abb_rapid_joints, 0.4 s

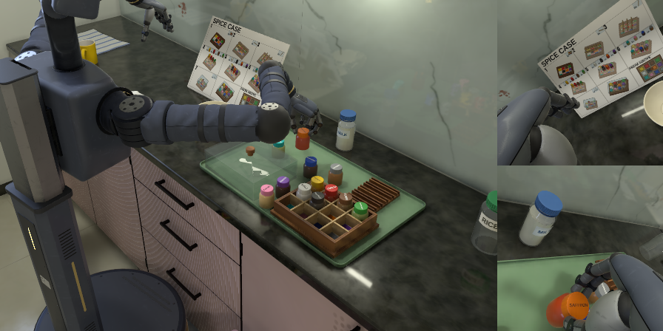R joints 101 64 -102 105 58 -91 96, 552 -399 135, 0 1 -100, 59 -81 0, 28, tips 15 25 124, 23 67 125, 6 68 125, -10 41 57, -21 40 52. L joints 108 44 -69 115 80 -102 68, 479 149 333, 0 0 -100, -100 0 0, 96, tips 15 12 123, 21 -106 124, 4 -106 125, -13 -107 122, -28 -104 102. Torso joints 627. Base. Camera -621 -1148 960, 63 52 -57, 64 -77 0
T_ROB_R: MoveAbsJ [100.9,63.7,-101.5,105.3,57.6,-90.5,95.9], vmax, fine, tool0;
T_ROB_R: g_MoveTo 28.0;
T_ROB_R: Set_thumb [15.2,24.6,124.4];
T_ROB_R: Set_index [23.4,67.3,125.4];
T_ROB_R: Set_middle [5.9,68.0,125.4];
T_ROB_R: Set_ring [-9.6,41.1,57.1];
T_ROB_R: Set_little [-21.3,40.4,51.7];
T_ROB_L: MoveAbsJ [107.8,43.6,-69.4,115.5,80.4,-102.1,68.3], vmax, fine, tool0;
T_ROB_L: g_MoveTo 96.0;
T_ROB_L: Set_thumb [15.1,12.0,123.1];
T_ROB_L: Set_index [21.1,-105.7,124.2];
T_ROB_L: Set_middle [4.0,-106.2,125.3];
T_ROB_L: Set_ring [-12.5,-106.9,121.6];
T_ROB_L: Set_little [-28.1,-104.4,102.2];
Set_torso [626.9];
Set_base [0.0,0.0,0.0];

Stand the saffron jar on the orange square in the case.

T_ROB_R: MoveAbsJ [103.5,79.5,-99.0,112.1,57.1,-90.9,85.5], vmax, fine, tool0;
T_ROB_R: g_MoveTo 13.4;
T_ROB_R: Set_thumb [16.2,42.1,119.6];
T_ROB_R: Set_index [22.4,59.1,123.4];
T_ROB_R: Set_middle [5.6,59.0,122.4];
T_ROB_R: Set_ring [-10.6,42.1,56.1];
T_ROB_R: Set_little [-21.0,40.5,51.6];
T_ROB_L: MoveAbsJ [107.8,43.6,-69.5,115.5,80.4,-102.1,68.4], vmax, fine, tool0;
